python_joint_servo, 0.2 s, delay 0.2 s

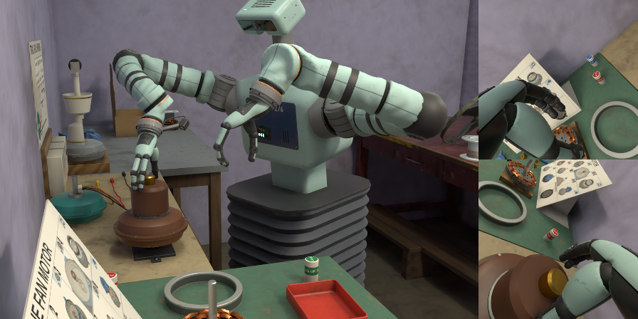R joints 110 57 -94 115 -125 58 -135, 498 -44 177, -1 0 -100, 84 54 0, 81, tips 12 -10 103, 17 91 103, 3 90 104. L joints 71 84 -34 115 112 -94 63, 498 273 289, 0 0 -100, -97 26 0, 46, tips 13 -10 105, 20 -68 105, 5 -69 105. Torso joints 224. Base. Camera 1165 979 527, -67 -70 -24, -72 69 0
right.servo_j([1.919, 0.989, -1.641, 2.004, -2.183, 1.008, -2.352])
right.gripper.move(0.081)
right.move_thumb(0.012, -0.010, 0.103)
right.move_index(0.017, 0.091, 0.103)
right.move_middle(0.003, 0.090, 0.104)
left.servo_j([1.236, 1.474, -0.596, 2.009, 1.960, -1.638, 1.103])
left.gripper.move(0.046)
left.move_thumb(0.013, -0.010, 0.105)
left.move_index(0.020, -0.068, 0.105)
left.move_middle(0.005, -0.069, 0.105)
torso.move(0.224)
base.move(0.000, 0.000, 0.000)

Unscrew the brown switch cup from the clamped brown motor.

right.servo_j([2.046, 0.802, -1.700, 1.973, -2.389, 1.535, -1.756])
right.gripper.move(0.071)
right.move_thumb(0.013, 0.001, 0.105)
right.move_index(0.017, 0.083, 0.106)
right.move_middle(0.003, 0.081, 0.105)
left.servo_j([1.236, 1.472, -0.597, 2.006, 1.959, -1.638, 1.102])
left.gripper.move(0.047)
left.move_thumb(0.013, -0.009, 0.105)
